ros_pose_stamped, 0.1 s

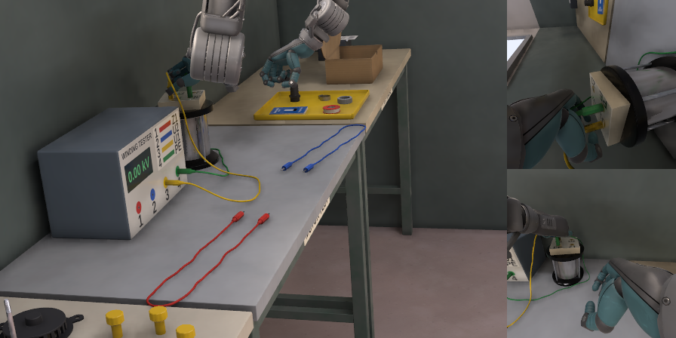R 130 -202 942, 14 46 -88, 95 -30 -1, 12, tips 17 28 106, 17 66 108, 7 43 74, -10 40 66. L 378 -73 975, 85 21 -48, -25 97 -1, 12, tips 17 -28 107, 17 -67 108, 7 -43 74, -10 -40 66. Base. Camera -438 1814 1422, 29 -90 -31, -96 -28 -9
right_pose: {position: {x: 0.1301, y: -0.2018, z: 0.9420}, orientation: {x: -0.782, y: -0.572, z: -0.197, w: 0.149}}
right_gripper: {position: 0.0118}
right_thumb: {thumb_x: 0.0173, thumb_y: 0.0280, thumb_z: 0.1063}
right_index: {index_x: 0.0174, index_y: 0.0663, index_z: 0.1078}
right_middle: {middle_x: 0.0066, middle_y: 0.0433, middle_z: 0.0738}
right_ring: {ring_x: -0.0099, ring_y: 0.0404, ring_z: 0.0660}
left_pose: {position: {x: 0.3778, y: -0.0728, z: 0.9751}, orientation: {x: -0.109, y: 0.853, z: 0.061, w: 0.506}}
left_gripper: {position: 0.0121}
left_thumb: {thumb_x: 0.0175, thumb_y: -0.0279, thumb_z: 0.1068}
left_index: {index_x: 0.0172, index_y: -0.0667, index_z: 0.1081}
left_middle: {middle_x: 0.0065, middle_y: -0.0433, middle_z: 0.0743}
left_ring: {ring_x: -0.0100, ring_y: -0.0401, ring_z: 0.0658}
base: {forward: 0.0000, left: 0.0000, turn_left: 0.000}

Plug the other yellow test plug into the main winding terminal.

right_pose: {position: {x: 0.1302, y: -0.2017, z: 0.9419}, orientation: {x: -0.782, y: -0.572, z: -0.197, w: 0.149}}
right_thumb: {thumb_x: 0.0170, thumb_y: 0.0273, thumb_z: 0.1060}
right_index: {index_x: 0.0174, index_y: 0.0661, index_z: 0.1078}
right_middle: {middle_x: 0.0065, middle_y: 0.0437, middle_z: 0.0731}
right_ring: {ring_x: -0.0099, ring_y: 0.0404, ring_z: 0.0663}
left_pose: {position: {x: 0.3793, y: -0.0728, z: 0.9794}, orientation: {x: -0.109, y: 0.853, z: 0.061, w: 0.507}}
left_gripper: {position: 0.0058}
left_thumb: {thumb_x: 0.0175, thumb_y: -0.0318, thumb_z: 0.1068}
left_index: {index_x: 0.0182, index_y: -0.0607, index_z: 0.1081}
left_middle: {middle_x: 0.0065, middle_y: -0.0433, middle_z: 0.0744}
left_ring: {ring_x: -0.0103, ring_y: -0.0400, ring_z: 0.0650}
base: {forward: 0.0001, left: 0.0001, turn_left: 0.000}
